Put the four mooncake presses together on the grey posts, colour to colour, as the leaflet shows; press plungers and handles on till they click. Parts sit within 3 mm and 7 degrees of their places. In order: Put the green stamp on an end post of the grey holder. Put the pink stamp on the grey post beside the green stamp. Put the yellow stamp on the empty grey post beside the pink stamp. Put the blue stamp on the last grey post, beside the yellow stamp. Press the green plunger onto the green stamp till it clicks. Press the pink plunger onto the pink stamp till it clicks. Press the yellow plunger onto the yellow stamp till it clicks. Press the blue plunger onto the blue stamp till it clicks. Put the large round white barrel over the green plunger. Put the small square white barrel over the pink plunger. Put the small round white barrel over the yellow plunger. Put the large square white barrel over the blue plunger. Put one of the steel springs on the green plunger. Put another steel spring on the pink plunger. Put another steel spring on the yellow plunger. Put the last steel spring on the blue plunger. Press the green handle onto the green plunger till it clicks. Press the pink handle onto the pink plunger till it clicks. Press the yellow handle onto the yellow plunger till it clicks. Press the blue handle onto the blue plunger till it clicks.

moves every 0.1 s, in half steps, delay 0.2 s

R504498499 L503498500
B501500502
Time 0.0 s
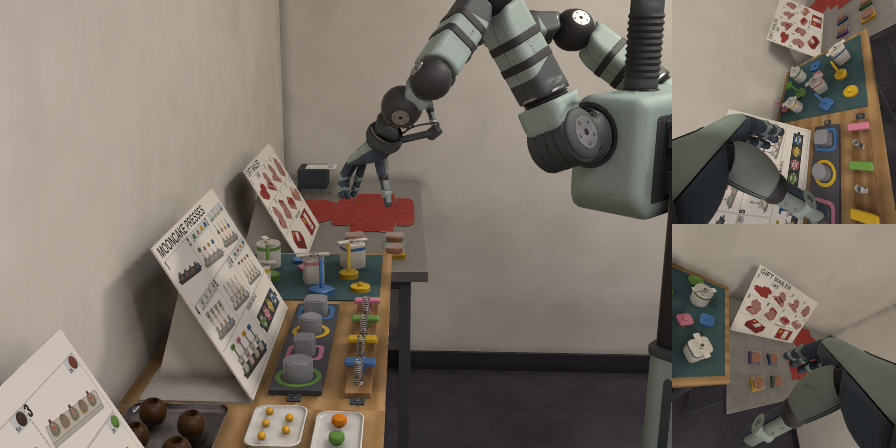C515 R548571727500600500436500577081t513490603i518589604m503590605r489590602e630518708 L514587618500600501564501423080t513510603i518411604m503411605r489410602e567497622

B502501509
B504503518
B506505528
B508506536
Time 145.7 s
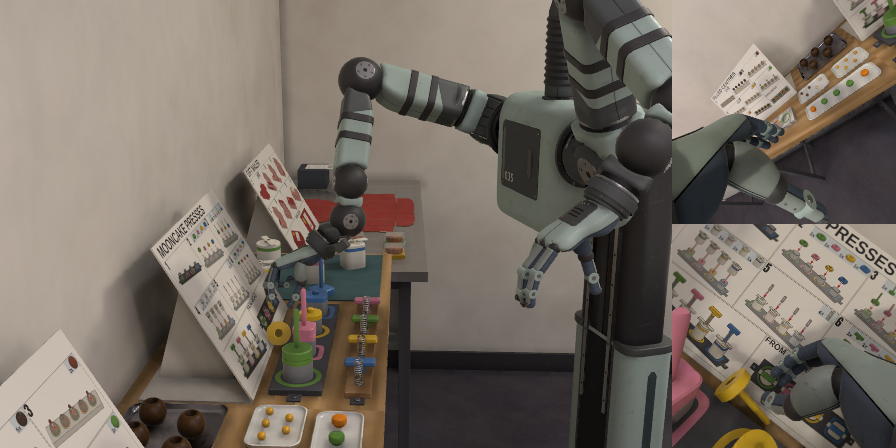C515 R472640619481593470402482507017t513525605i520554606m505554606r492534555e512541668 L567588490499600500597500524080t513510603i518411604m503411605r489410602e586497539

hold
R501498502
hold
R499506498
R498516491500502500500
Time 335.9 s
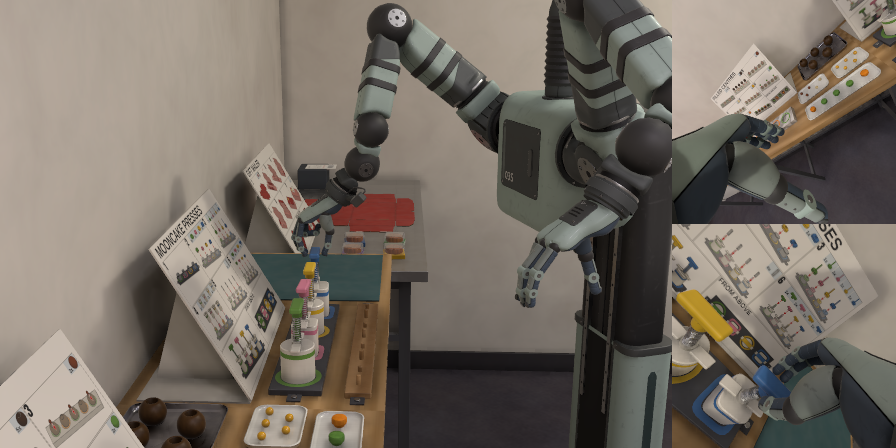C515 R487622647499600499400499509021t513523605i519556606m505557605r492534555e527513674 L567587490499600500597500524080t513510603i518411604m503411605r489410602e586497539

Rt500505500i500494500m500495500
Rt500500499i500499500m500497500
Rt501509497i500495498m500497498
R501500502t501517494i499492497m499494497r500500498
Rt502522492i499490496m499492496
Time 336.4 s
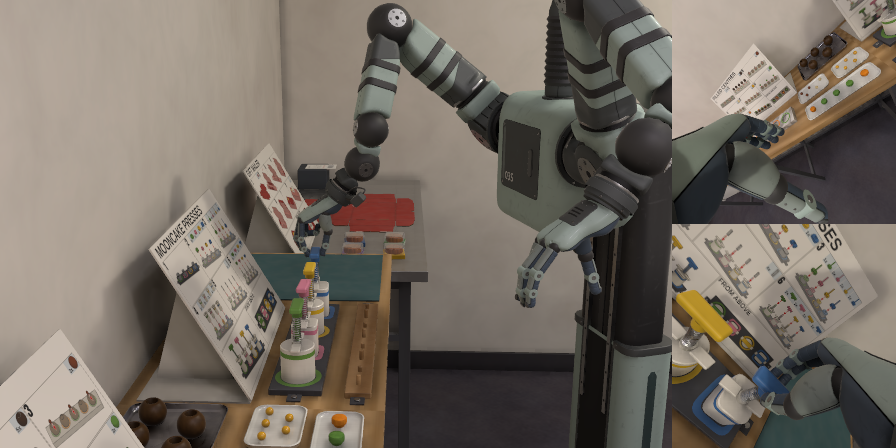C515 R487622647499600499400499509018t513523605i520553606m506554606r492534555e527513674 L567587490499600500597500524080t513510603i518411604m503411605r489410602e586497539

Rr500500498
R501496502r500500498
R501494502t502520493r500500498
R501492502r500500498
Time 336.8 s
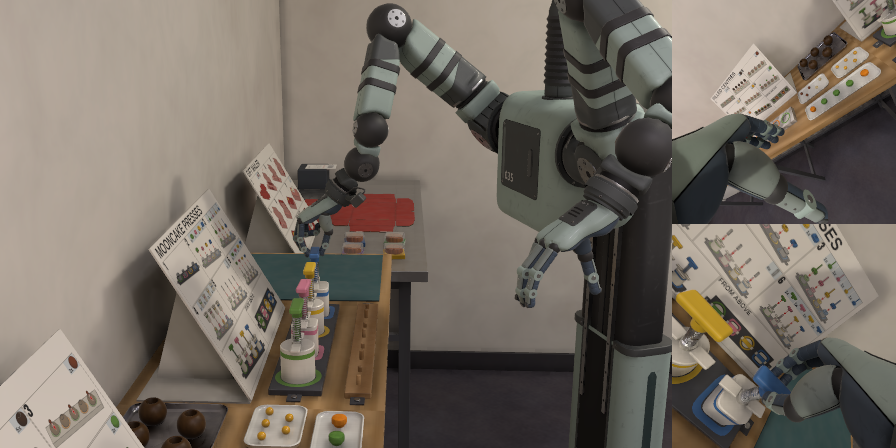C515 R487622647499600499400499509015t512526604i520553605m505554605r492534553e527513674 L567587490500600500597500524080t513510603i518411604m503411605r489410602e586497539

R503492503
Rt503520493r500500498
hold
Ri498489496r500500498
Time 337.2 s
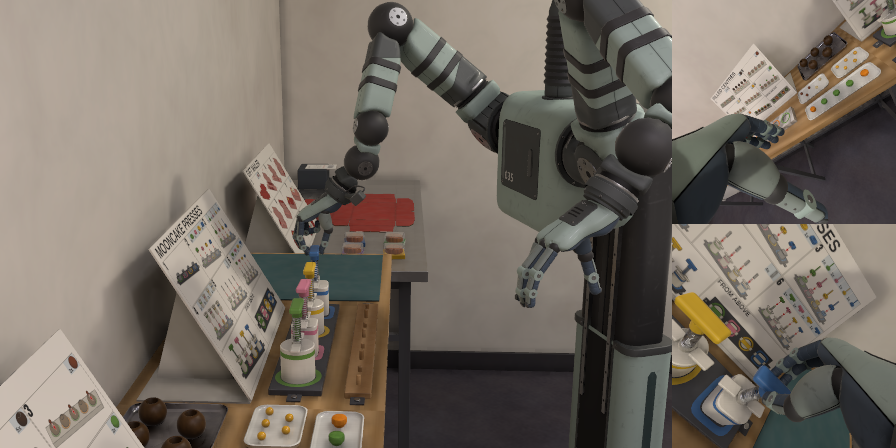C515 R487621648499600499400499509015t512526604i520553605m505554605r492534550e528513674 L567587490499600500597500524080t513510603i518411604m503411605r489410602e586497539

hold
R503500500
R503504500t502519494i498490497r499501499
R502508499t502514496i498492498m500494498r500501499
Rt501505499i500497499m500498499r501500500
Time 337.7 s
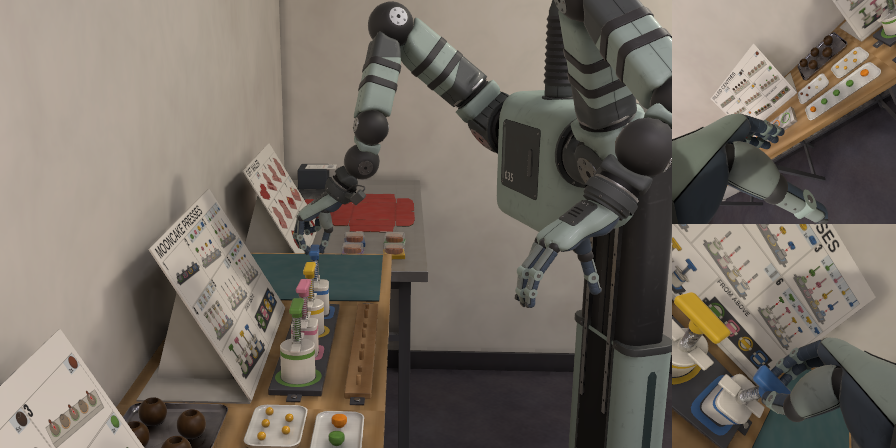C515 R487621647499600499400499509015t513526604i520553605m505554605r492534548e528513674 L567587490499600500597500524080t513510603i518411604m503411605r489410602e586497539

Rt500500499i501500500m500501500r501499501
Rt500499500i500501500r500499501
Ri500501500m500501500
Rt500499500i500501500m500501500
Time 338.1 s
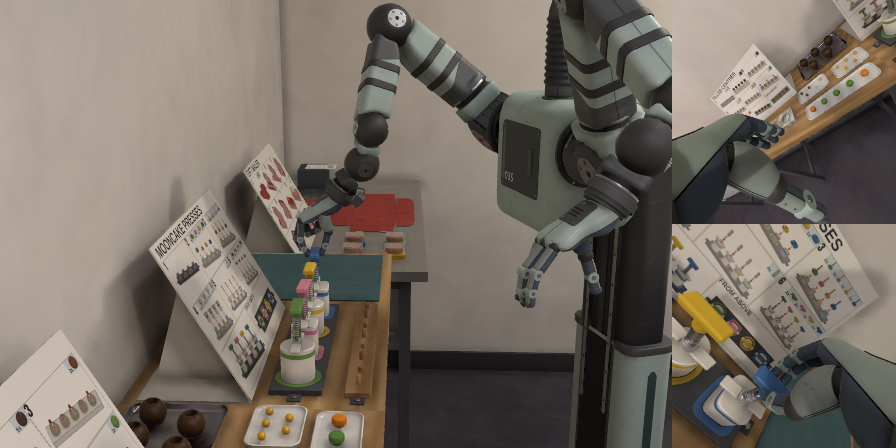C515 R487622647499600499400499509018t513524604i521554606m505555605r493534548e527513673 L567587490499600500597500524080t513510603i518411604m503411605r489410602e586497539

Rt500498500i500503500m500503500
Rt500494500i500507500m500506500r500500502
Rt500494500r500500504
Rr500500505
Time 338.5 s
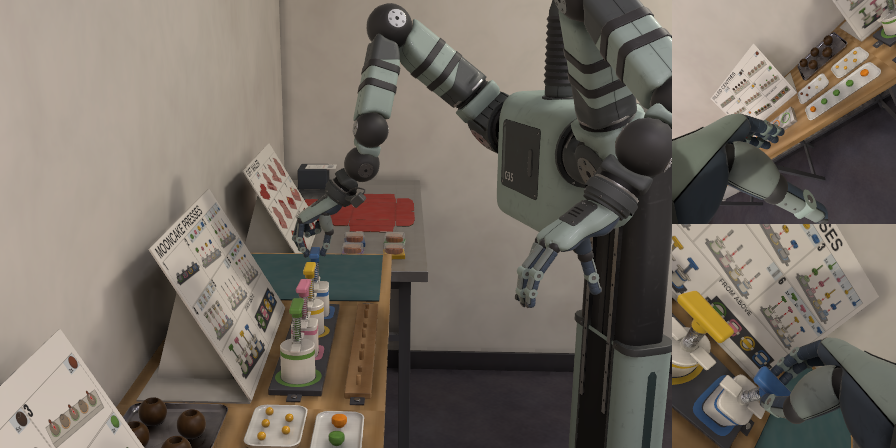C515 R487622647499600499400499509024t512521604i520558606m505558605r492534549e527513673 L567588490499600500597500524080t513510603i518411604m503411605r489410602e586497539

Rr500500504
Rm500501500
R503496503r500500502
R504484502i499500500
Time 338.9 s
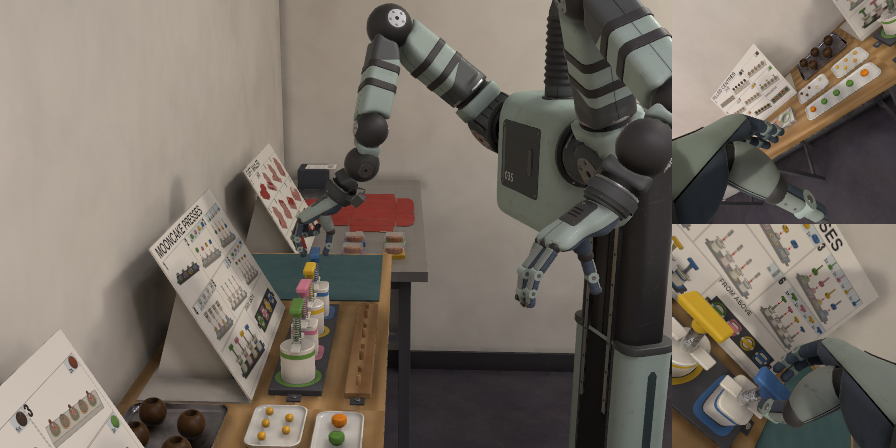C515 R487622647499600499400499509032t512517604i521561606m505561605r492534554e527513673 L567587490499600500597500524080t513510603i518411604m503411605r489410602e586497539

R510468502t500499500i499501500m500501500
R520450499t500495500i500505500m500505500
R530440499t500492500i500508500m500508500
R536440499t500490500i500510500m500510500
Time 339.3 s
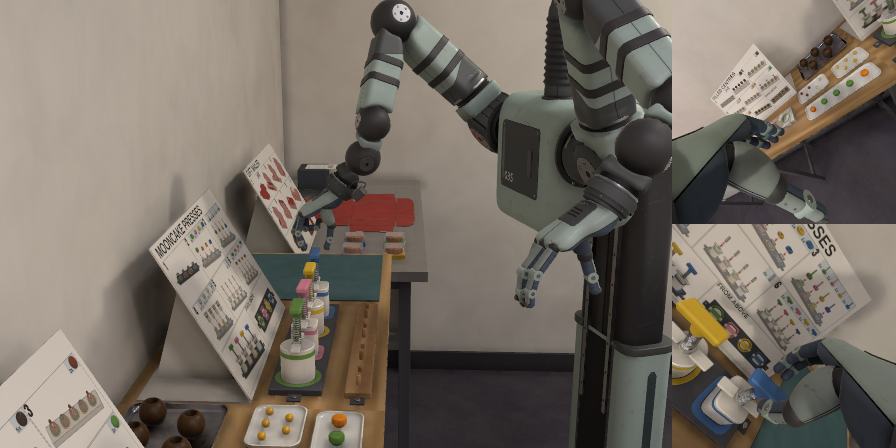C515 R489615647499600499400499509038t512514604i520565606m505565605r492534556e532509675 L567587490500600500597500524080t513510603i518411604m503411605r489410602e586497539

R538452500t500490500i500510500m500509500
R531466500
R523478499
R511488501
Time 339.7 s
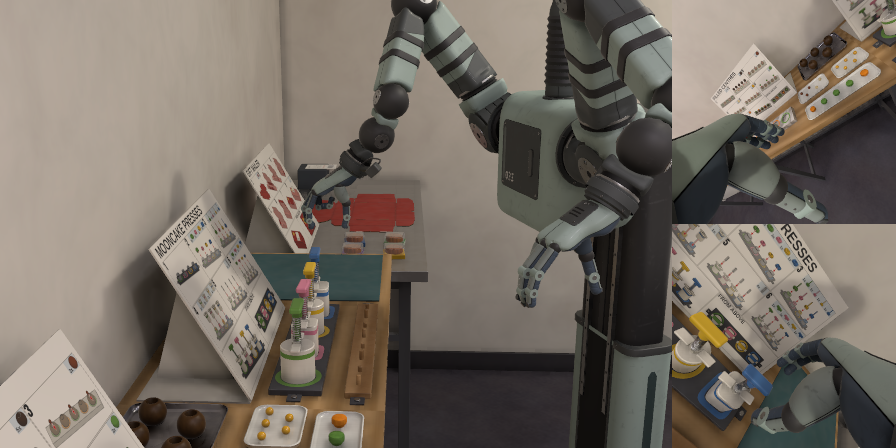C515 R495606647499600499400499508058t512504605i520575606m505574605r492534556e541501676 L567587490499600500597501524080t513510603i518411604m503411605r489410602e586497539

hold
hold
hold
hold
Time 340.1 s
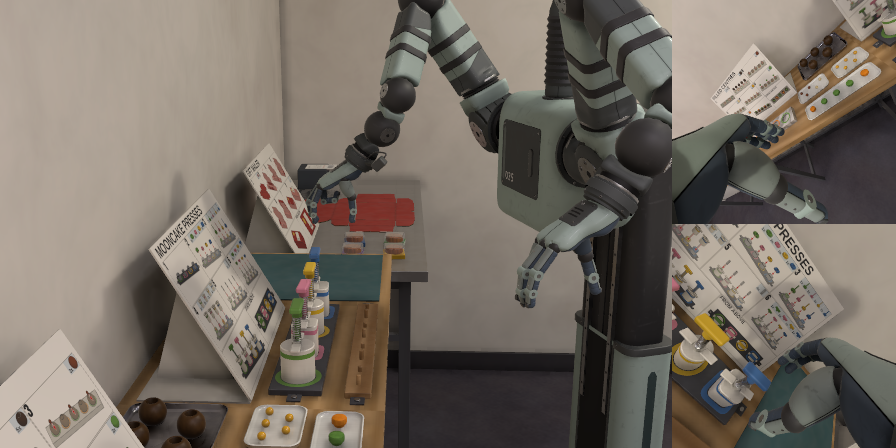C515 R497605646499600499400499508060t512503604i520576606m505575605r492534556e543500677 L567588490500600500597500524080t513510603i518411604m503411605r489410602e586497539

hold
hold
hold
hold
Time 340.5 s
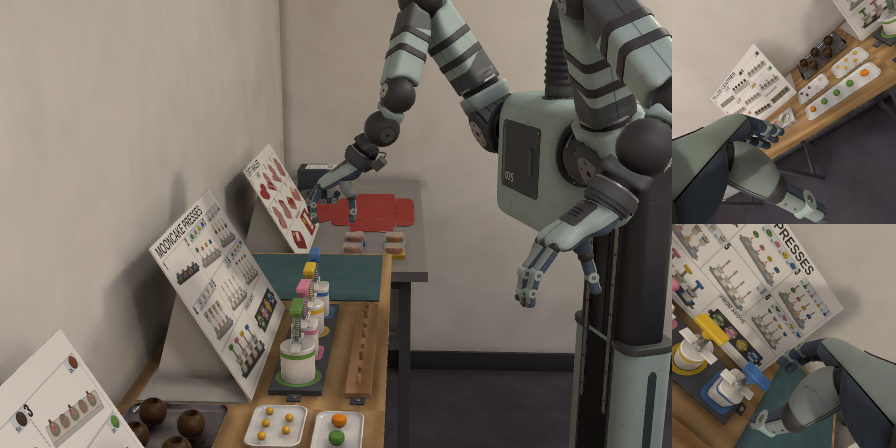C515 R497605646499600499400499508060t512503604i520576606m505575605r492534556e543500677 L567587490499600500597500524080t513510603i518411604m503411605r489410602e586497539

hold
hold
hold
hold
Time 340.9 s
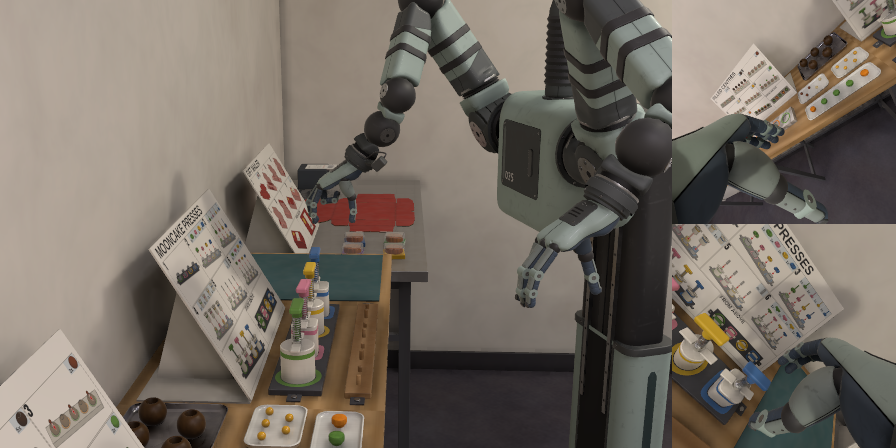C515 R497605646499600499400499508060t512503604i520576606m505575605r492534556e543500677 L567587490499600500597500524080t513510603i518411604m503411605r489410602e586497539

done
